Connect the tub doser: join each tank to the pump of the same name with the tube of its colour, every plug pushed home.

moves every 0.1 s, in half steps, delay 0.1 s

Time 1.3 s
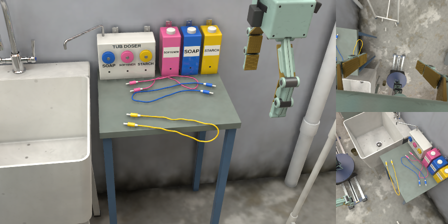C538 R559629439500600500515500401176e459500393

hold
B503500504
B512500514
B524500527
B537500540
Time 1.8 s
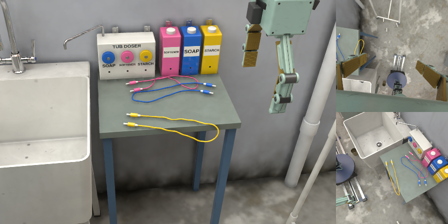C538 R559629444500600501518501402176e460500395

B547498552
B555496561
B560494567
B562490570
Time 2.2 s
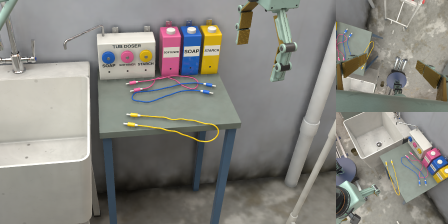C538 R563629483500600500536500407176e475500417

B562487571
B559485569
B554483563
B546483555
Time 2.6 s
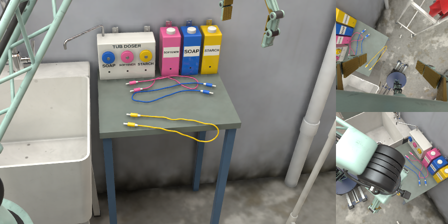C538 R559629520500600499554499416176e486501439

B536484545
B525487533
B514493519
hold
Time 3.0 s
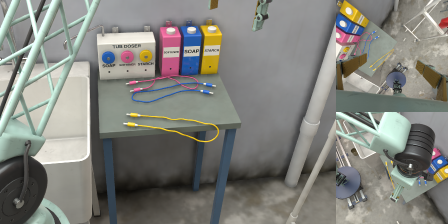C538 R554629536500600499562499422176e490500448

hold
hold
hold
hold
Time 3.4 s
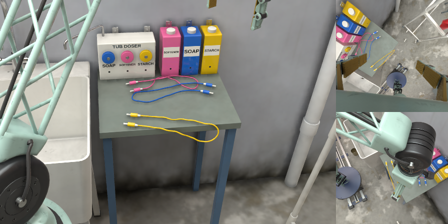C538 R554629536500600500562500422176e490500447

hold
R500504502500502500460
R499512508500504500460
R498528520502510500460
R497548534502516498460
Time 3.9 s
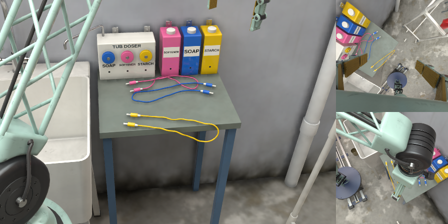C538 R554630537500600500560500420160e491502449

R498568548502522498460
R495582558504528498460
R497592562506532496460
R495594564506534496460
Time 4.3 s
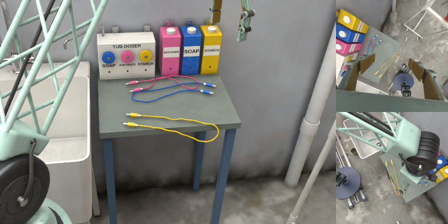C538 R554643546500600501548500412121e493509457

R495594566506532496460
R497594566506532494460
R497592566506532494460
R497592566508534495466
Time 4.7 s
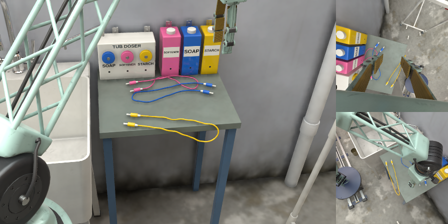C538 R553663560503600502524501403064e496522470

R497594566508534495500
R497594564507532493500
R495594566507532493500
R497594566507532492500
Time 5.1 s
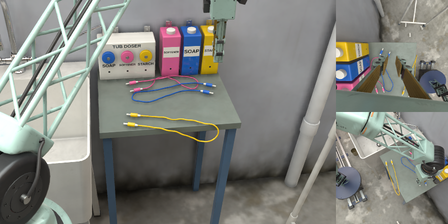C538 R552686576507600503497503400030e497542487

R497590560506530494500
R498588556506526494500
R499574540506520494500
R500558526506514494500
